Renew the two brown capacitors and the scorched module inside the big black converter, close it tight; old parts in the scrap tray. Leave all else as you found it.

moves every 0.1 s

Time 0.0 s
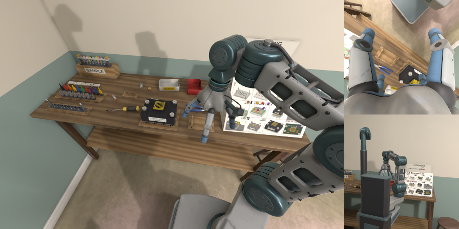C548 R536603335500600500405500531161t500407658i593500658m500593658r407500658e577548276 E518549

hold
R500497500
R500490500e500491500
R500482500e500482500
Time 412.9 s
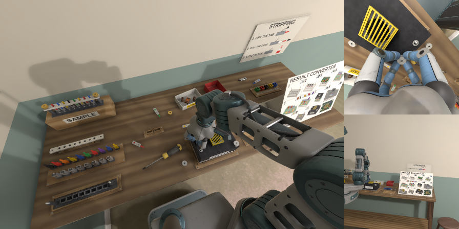C558 R530647310500600500400500492018t500482656i518500657m500519657r482500656e559547254 E570558

R500499500500562500500
R500499500500563500500
R500499500500563500500
R500499500500563500500
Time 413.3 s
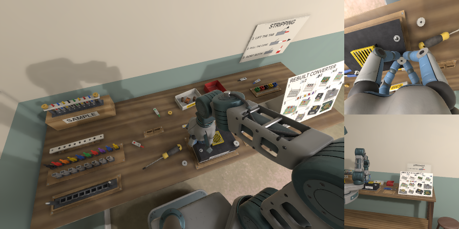C558 R530647310500600500432500573018t500482656i518500657m500519657r482500656e558547253 E570558

R500499500500562500500
R500499500500562500500
R500499500500562500500
R500499500500563500500
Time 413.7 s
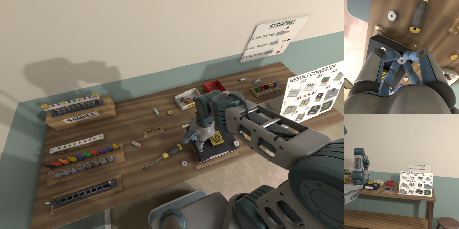C558 R530647310500600500503500600018t500482656i518500657m500519657r482500656e556546253 E570558

R500499500500563500500
R500499500500562500500
R500499500500562501500
R500499500500563501500
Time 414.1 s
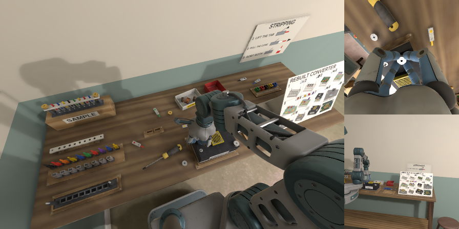C558 R530647310500600500586500551018t500482656i518500657m500519657r482500656e554546253 E570558

R500499500500563500500
R500499500500562500500
R500499500500562500500t500520488m500467477
R500499500500562500500
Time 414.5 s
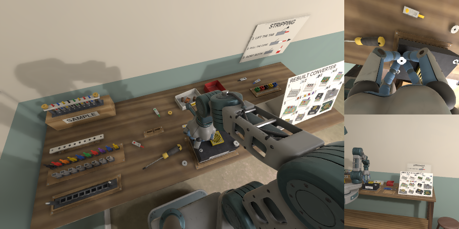C558 R530647310500600500593500464018t500482656i518500657m500518657r482500656e551545252 E570558

R500499500500563500500
R500498500500559500500
R500498500500538500500
hold
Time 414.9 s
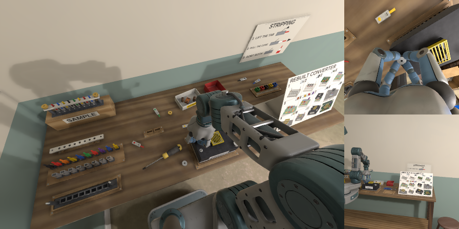C558 R530647310500600500551500414018t500482656i518500657m500518657r482500656e548545251 E570558

hold
hold
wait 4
R500497499500502500500t500510495i482500490m500482490r518500490
R500497499500500500500t500499500i501500500m500499500r501500500
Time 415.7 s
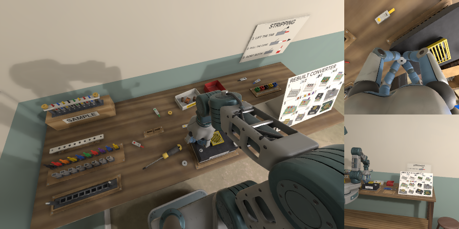C558 R530647310500600500550500413018t500482656i518500657m500519657r482500657e548545251 E570558

R500497500500478500500t500498500i502500500m500502500r498500500
R500498500500454500500t500496500i504500500m500504500r496500500
R500499500500441500500t500494500i506500499m500506499r494500499
R500500499500438500500t500493501i507500500m500506500r493500500
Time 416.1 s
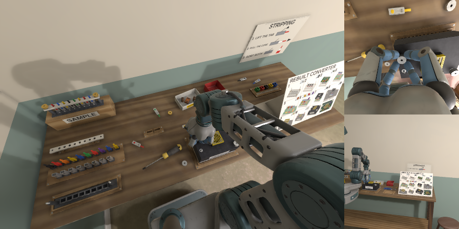C558 R529646310500600500587500451027t500477656i523500657m500523657r477500657e550545251 E570558

R500500499500437500500t500496501i505500500
R501500499500437500500i502500501r497500501
R501500500500437501500
R500500500500438501500
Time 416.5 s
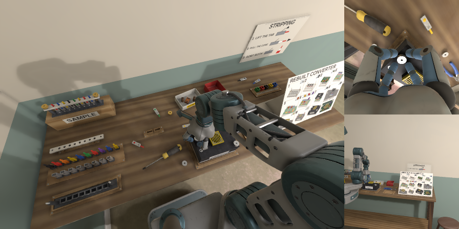C558 R530646310500600500593500538036t500473657i528500657m500527657r472500657e553546252 E570558

R500500500500438500500
R500500500500438500500
R500499500500438500500
R500500500500438500500
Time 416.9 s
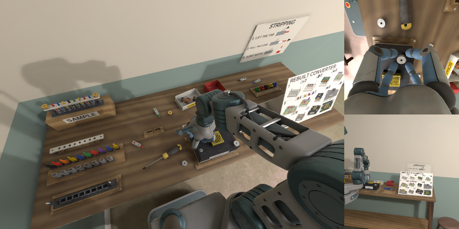C558 R530646310500600500528500596036t500473657i527500658m500527657r472500658e556546253 E570558

R500500500500437500500
R500500500500437500500
R500500499500438500500
R500500499500438500500
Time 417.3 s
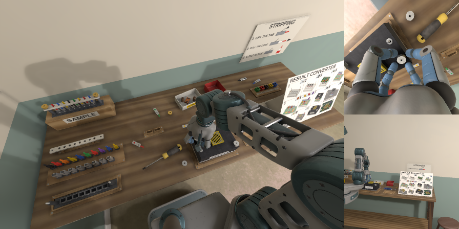C558 R529646310500600500443500582036t500473657i527500658m500527657r472500658e557547253 E570558

R500500500500438500500
R500499500500438500500
R500500500500438500500
R500500500500437500500
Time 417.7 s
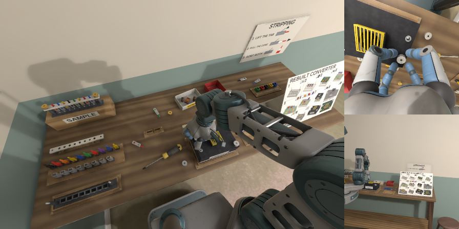C558 R530646310500600500400500506036t500473657i527500658m500527657r472500658e559547254 E570558

R500500500501437500500
R500500500501438500500
R500500500500438500500
R500499500500438500500
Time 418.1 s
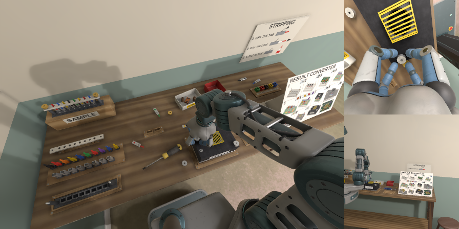C558 R529646310500600500433500426036t500473657i527500658m500527657r472500658e560548254 E570558

R500499500500438500500
R501500499500442500500
R500500500500462500500
R500500500501485500500
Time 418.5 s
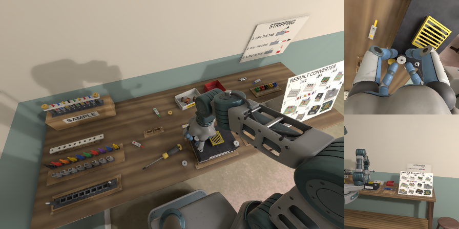C558 R529646310500600499503499400036t500473657i527500658m500527657r472500658e560548254 E570558

hold
hold
hold
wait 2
R500501499
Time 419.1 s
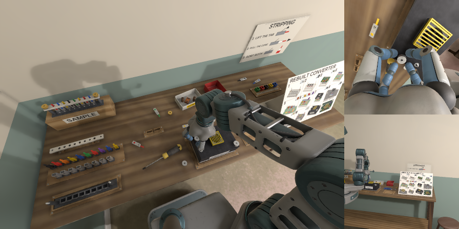C558 R530646310500600500505500400036t500473657i527500658m500527657r472500658e560548254 E570558

hold
R500501500
hold
hold
hold
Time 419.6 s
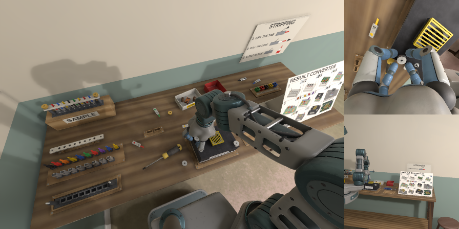C558 R530647310500600500505500400036t500473657i527500658m500527657r472500658e560548254 E570558

R500500500500498500500t500504500i495500500m500496500r505500500
R500500500500496500500
Rt500504500i495500500m500495500r505500500
Rt500505500i495500500m500495500r505500500
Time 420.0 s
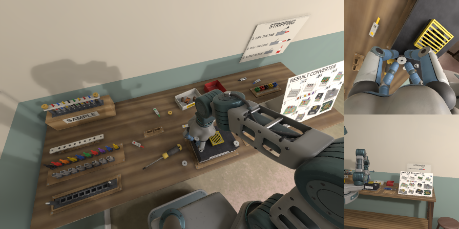C558 R530647310500600500508500400028t500477657i523500658m500524657r476500658e560548254 E570558

Ri495500500m500495500r505500500
R500500500500504500500t500505500i495500500m500495500r505500500
R500500500500525500500t500499500i499500500m500498500r506500500
R500500499500547500500t500505497i491500495m500492496r508500496
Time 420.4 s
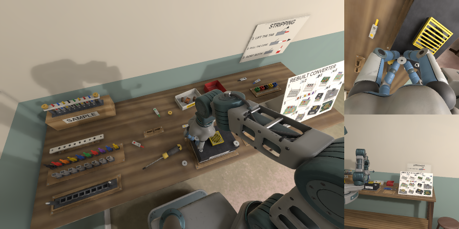C558 R530647310500600500495500400022t500480658i520500659m500521658r480500658e560548254 E570558

R500501499500560500500t500514492i477500487m500479488r521500487
R500501500500562500500t500522487i466500477m500468478r533500477
R500500500500563500500t500523487i465500476m500466477r535500476
R500499500500563500500m500467478r534500477
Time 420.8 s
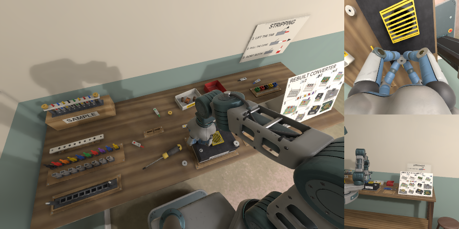C558 R530647310500600500420500440018t500482656i518500657m500518656r482500657e559548254 E570558

R500499500500562500500
R500499500500562500500
R500499500500563500500
R500499500500563500500
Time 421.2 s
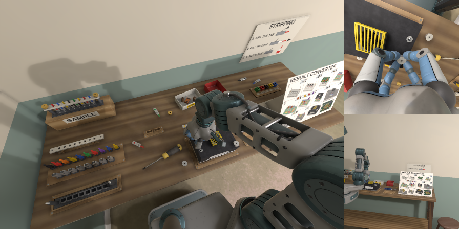C558 R530647310500600500403500525018t500482656i518500657m500518656r482500657e558547254 E570558

R500499500500562500500
R500499500500562501500
R500499500500563501500
R500499500500563500500
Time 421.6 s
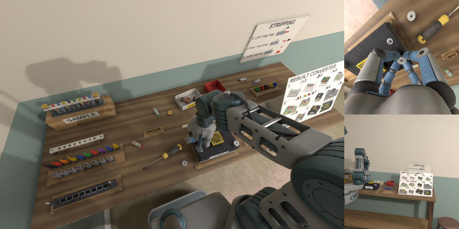C558 R530647310500600500459500591018t500482656i518500657m500518656r482500657e557547253 E570558

R500499500500562500500
R500499500500562500500
R500499500500563500500
R500499500500563500500
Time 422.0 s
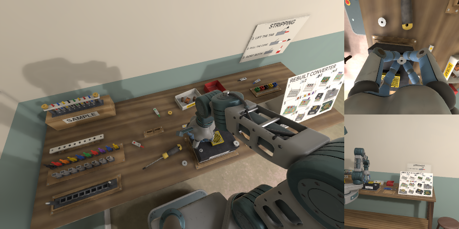C558 R530647310500600500546500589018t500482656i518500657m500518656r482500657e555546253 E570558

R500499500500562500500
R500499500500562500500
R500499500500563500500
R500499500500563500500
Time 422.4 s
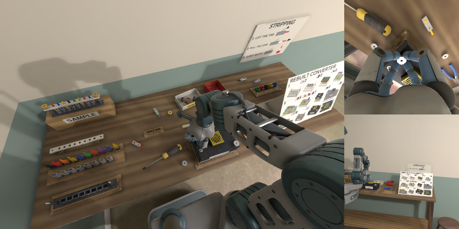C558 R530647310500600500598500519018t500482656i518500657m500518656r482500657e553546252 E570558

R500499500500562500500
R500499500500562500500
R500499500500562499500
R500499500500559499500t500521488r534500476
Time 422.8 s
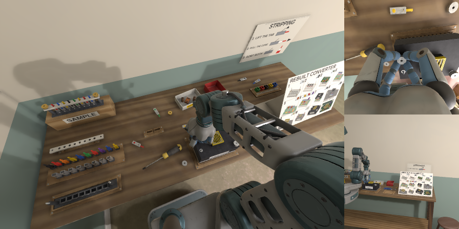C558 R530647310500600500576500435018t500482656i518500657m500518656r482500657e549545252 E570558

R500499500500538500500
R500498500501515500500
hold
Rt500516492i472499483m500474484r528499482
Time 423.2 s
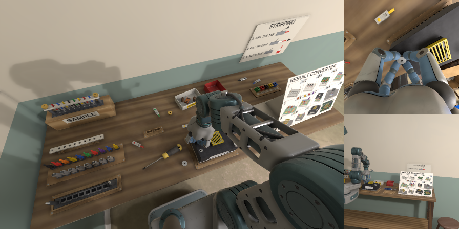C558 R530647310500600500550500413018t500482656i518500657m500518656r482500657e548545251 E570558

Rt500514493i475499485m500477486r525499484
Ri475499485
Rt500511495i480499490m500482490r520499489
R500498500500502500500t500504498i493500497m500494497r507500497
R500498500500499500500t500499500i501500500m500501500r499500500
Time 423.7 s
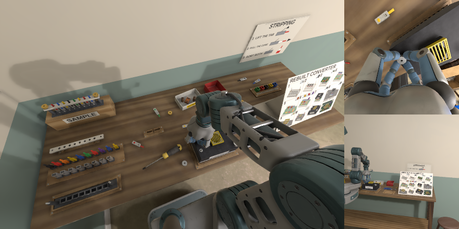C558 R530647310500600500549500413019t500481656i519500657m500519657r481500657e548545251 E570558

R501498500500478500500t500497500i503500500m500503500r497500500
R501499499500453500500t500495500i505500500m500504500r495500500
R501500499500440500500t500493500i507500499m500506500r493500499
R500500499500438500500t500494501i506500500r493500500
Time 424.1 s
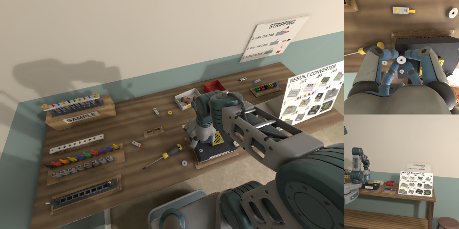C558 R530647310500600500587500451029t500476656i524500657m500524657r476500657e550545251 E570558

R500500500500438500500t500497501r496500500
R500500500499438500500i501500500
R500500500499437500500
R500500500500437500500
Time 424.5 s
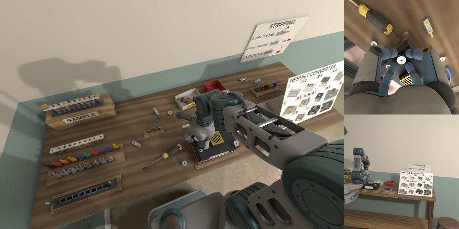C558 R530647310500600500588500548036t500473657i527500657m500527657r472500657e553546252 E570558

R500500499500438500500
R500500500500438500500
R500500500500438500500
R500500500500438500500
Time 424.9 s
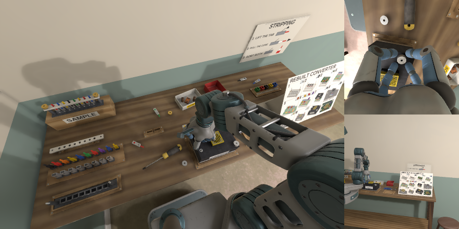C558 R530647310500600500528500596036t500473657i527500657m500527657r472500657e556546253 E570558

R500499500500438500500
R500500500499437500500
R500500499499437500500
R500500500500438500500
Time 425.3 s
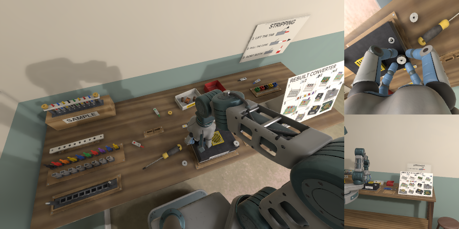C558 R530647310500600500434500575036t500473657i527500657m500527657r472500657e557547253 E570558

R500500500500438500500
R500500500500438500500
R500500500500438500500
R501500500500438500500
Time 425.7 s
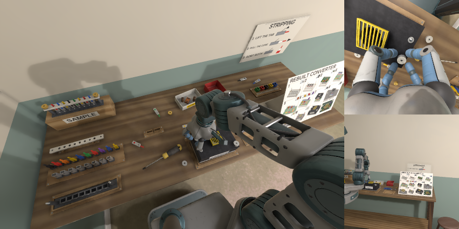C558 R530647310500600500400500495036t500473657i527500657m500527657r472500657e559547254 E570558

R500499500500437500500
R500500500500437500500
R500500499500438500500
R500500499500438500500
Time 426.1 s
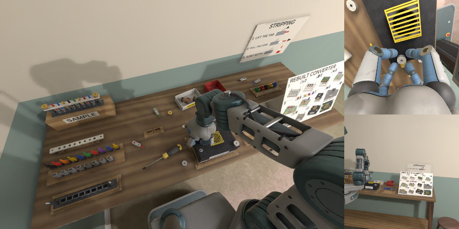C558 R530647310500600500442500419036t500473657i527500657m500527657r472500657e560548254 E570558

R500500500500438500500
R500500500500442500500
R500499500500462500500
hold
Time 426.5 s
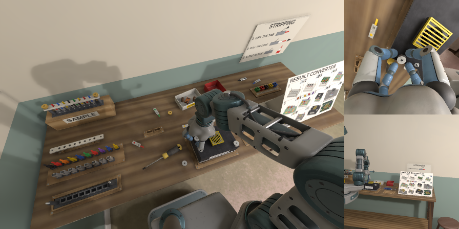C558 R530647310500600500503500400036t500473657i527500657m500527657r472500657e560548254 E570558

hold
hold
R501501500500498501500t500505500i496500500m500496500r505500500
R501502500500496501500
Rt500505500i496500500m500496500r505500500
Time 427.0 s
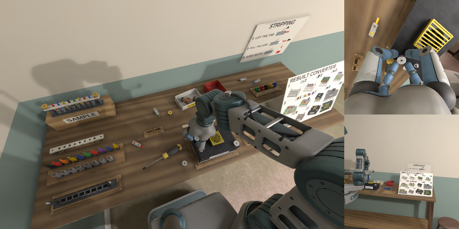C558 R530647310500600500508500400030t500476658i525500657m500525657r475500657e560548254 E570558

Rt500505500i496500500m500496500r505500500
Rt500505500i496500500m500496500r505500500
R500500500500504500500t500505500i496500500m500496500r505500500
R500500499500525499500t500500499i496500500m500496500r501500500
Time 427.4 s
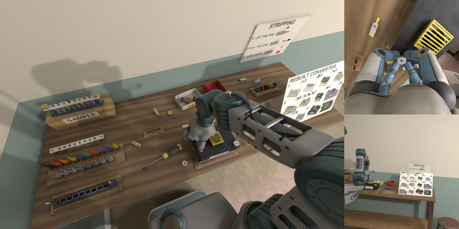C558 R530647310500600500507500400022t500480658i521500657m500521657r479500658e560548254 E570558

R500501499500548499500t500502499i499500500m500499500r502500499
R500501499500560500500t500511495i487500494m500487494r515500493
R500500500500562500500t500520490i474500485m500474485r529500484
R501500500500563500500t500526485i465500476m500465476r536500476
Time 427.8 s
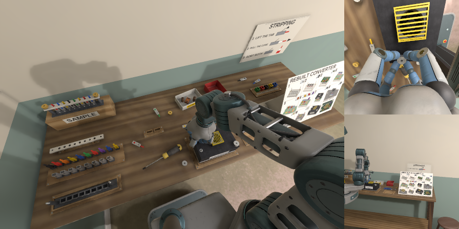C558 R530647310500600500436500423019t500482657i519500657m500519657r481500657e560548254 E570558

R500500500500563500500
R500500500500563500500r534500477
R500499500500562500500
R500499500500562500500
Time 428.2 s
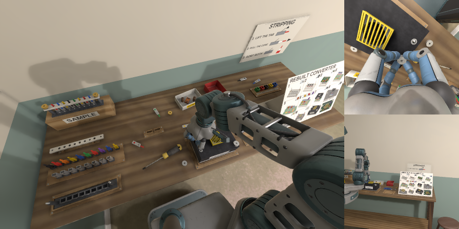C558 R530647310500600500400500503018t500482657i519500657m500519657r482500657e559547254 E570558

R500499500500563500500
R500499500500563500500
R500499500500562500500
R500499500500562501500
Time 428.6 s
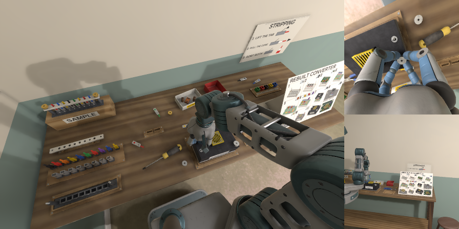C558 R530647310500600500440500580018t500482657i519500657m500519657r482500657e557547254 E570558

R500499500500563501500
R500499500500563500500
R500499500500562500500
R500499500500562500500
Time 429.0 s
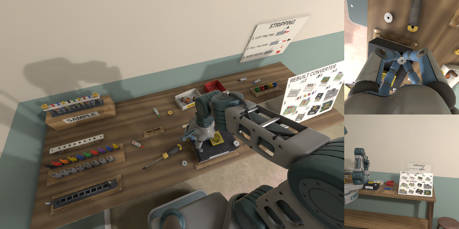C558 R530647310500600500525500597018t500482657i519500657m500519657r482500657e556546253 E570558

R500499500500563500500
R500499500500563500500
R500499500501563500500
R500499500501562500500
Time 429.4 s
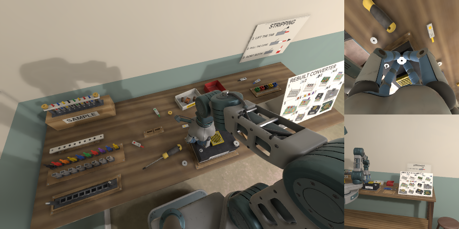C558 R530647310500600500591500540018t500482657i519500657m500518657r482500657e554546253 E570558

R501499500500562500500
R501499500500562500500
R501499500500563500500
R500499500500563500500
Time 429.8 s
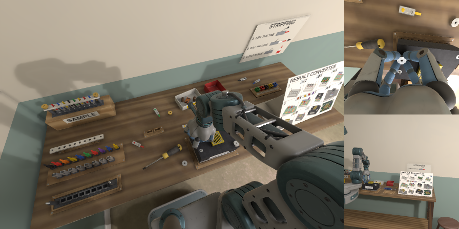C558 R530647310500600500589500454018t500482657i519500657m500518657r482500657e551545252 E570558

R500499500500559499500
R500499500500538499500
hold
Ri467501477m501466476r533501477
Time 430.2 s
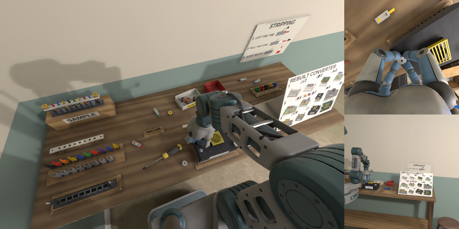C558 R530647310500600500551500414018t500482657i519500657m500519657r482500657e548545251 E570558

Rt500522488i470501480m501469479r531501480
Rt500524486i467501477m501466476r534501477
Ri467501477m501466476r534501477
Ri467501477m501466476r534501477
Ri467501477m501466476r534501477
Ri467502477m501466476r534502477
Ri467502477m501466476r534502477
Ri467502477m502466476r534502477
Ri467502477m502466476r534502477
Ri467502477m502466476r534502477
R501498500500501500500t500512494i482501490m501481490r518501490
R501498500500503500500t500501500i501500500m500501500r501500500
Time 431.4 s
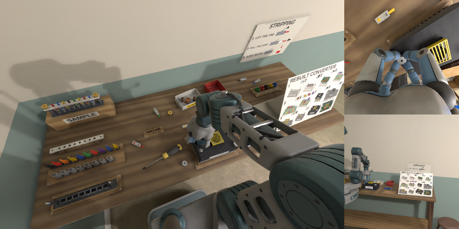C558 R530647310500600500550500413019t500482657i519500657m500519657r481500657e548545251 E570558

R501498500500490500500t500498500i502500500m500502500r498500500
R501498500500465500500t500496500i504500500m500504500r496500500
R501499499500446500500t500492499i507500499m500507499r493500499
R500500499500439500500t500492500i507500500m500508500r492500499
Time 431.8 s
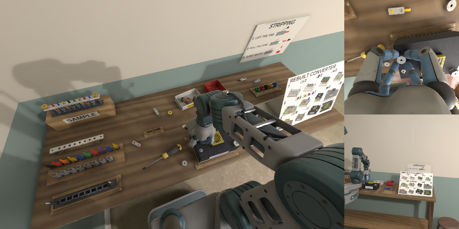C558 R530647310500600500587500451031t500475657i524500657m500525657r476500657e550545251 E570558

R500500500500437500500i504500500m500504500r495500499
R500500500500437500500t500499500r498500500
R500500500500438500500
R500500500500438500500
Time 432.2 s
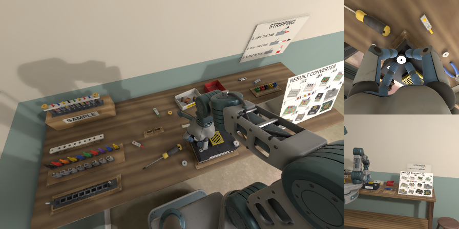C558 R530647310500600500593500537036t500472657i527500657m500527657r472500657e553546252 E570558

R500500500500437500500
R500500500500437500500
R500499500500438500500
R500500499500438500500
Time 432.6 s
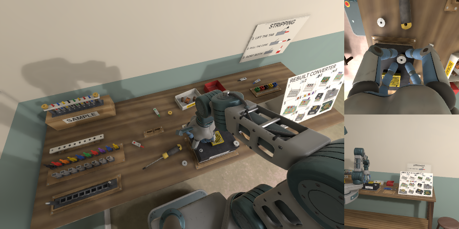C558 R530647310500600501528499596036t500473657i527500657m500527657r472500657e555546253 E570558

R500500499499438500500
R500500500499438500500
R500500500500438500500
R501500500500438500500
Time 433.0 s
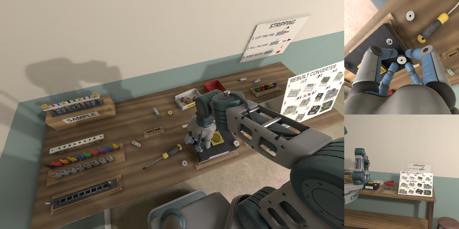C558 R530647310500600500443500582036t500473657i527500657m500527657r472500657e557547253 E570558

R500499500500437500500
R500500500500437500500
R500500500500438500500
R500500500500438500500
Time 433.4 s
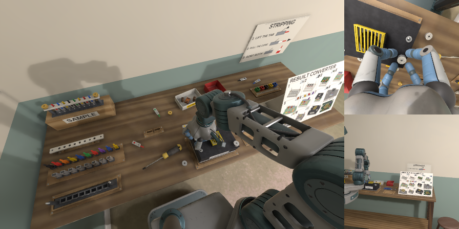C558 R530647310500600500400500506036t500473657i527500657m500527657r472500657e559547254 E570558

R500500500500438500500
R500500500500438500500
R500500499500437500500
R500499500500437500500
